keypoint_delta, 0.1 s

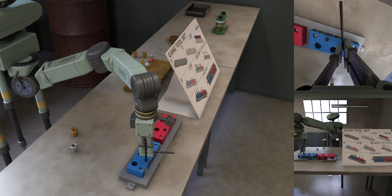R -9 668 683, 0 100 -1, -13 -1 -99, 3. Base. Camera 767, -1 56 83, 100 1 0

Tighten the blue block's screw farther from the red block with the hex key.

R499500502490500494511500505 B500500500
